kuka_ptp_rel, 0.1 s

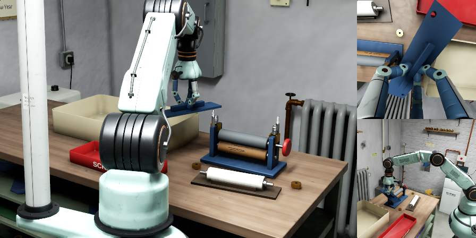R joints -14 44 60 0 73 -45, 615 153 190, -1 1 -100, 52 86 0, 6, tips 0 -19 146, 4 5 145, -5 5 144. Torso joints 320. Base. Camera -835 -469 638, 87 39 -30, 41 -91 0

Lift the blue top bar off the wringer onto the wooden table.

PTP_REL {A1 -0.17, A2 1.05, A3 1.73, A4 -0.39, A5 -2.92, A6 -6.59}
GRIP(46.8)
